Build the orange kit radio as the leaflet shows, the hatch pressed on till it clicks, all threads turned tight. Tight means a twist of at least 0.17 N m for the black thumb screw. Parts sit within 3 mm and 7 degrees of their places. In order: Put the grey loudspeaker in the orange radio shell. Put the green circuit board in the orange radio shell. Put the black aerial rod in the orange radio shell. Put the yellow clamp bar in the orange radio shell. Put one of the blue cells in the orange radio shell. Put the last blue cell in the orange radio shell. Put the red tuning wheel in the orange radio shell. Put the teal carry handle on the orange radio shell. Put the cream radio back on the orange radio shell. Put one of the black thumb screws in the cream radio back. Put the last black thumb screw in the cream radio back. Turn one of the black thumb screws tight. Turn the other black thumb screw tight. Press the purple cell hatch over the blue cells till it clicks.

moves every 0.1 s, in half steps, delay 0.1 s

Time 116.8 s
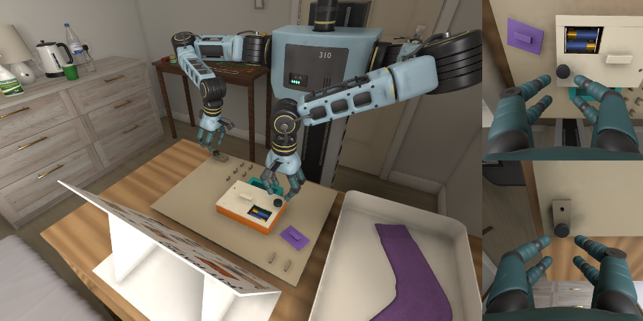C536 R466618450485598510447500415033t519476631i519525631m481525631r481476631e443545512 L522613379501600502416500554032t519524631i519476631m481476631r481524631e592530369

R502528501 L503528499
R502524501 L503524499
R502516501
L502508501
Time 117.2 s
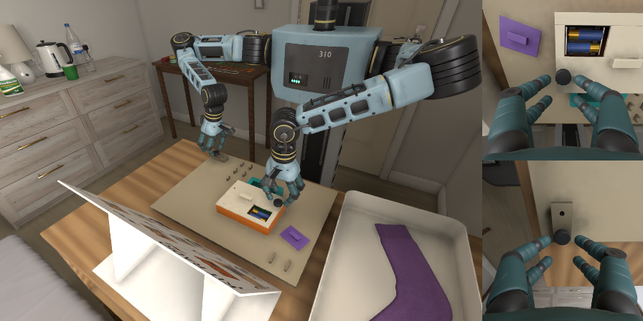C536 R466623450485598509447499415033t519476631i519525631m481525631r481476631e443546511 L522618378502600502416500554032t519524631i519476631m481476631r481524631e591531369

hold
hold
hold
R502498501500498500500t500511500i500489500m500488500r500511500
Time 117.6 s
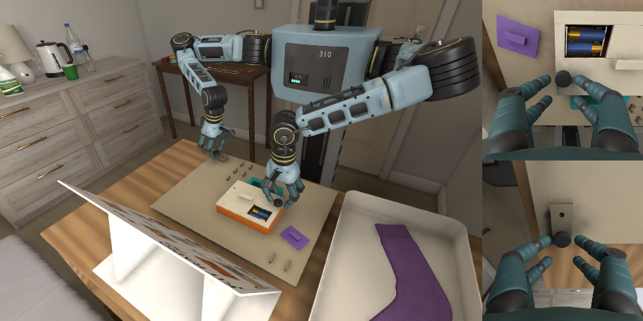C536 R466624450485599509447499415033t519476631i519525631m481525631r481476631e443546511 L522619378501600502416500554032t519524631i519476631m481476631r481524631e590532369

hold
R502498501500500500500t500503500i500497500m500497500r500502500
Rt500502499i500494498m500496498r500505498
Rt500507497i500488495m500491496r500510496
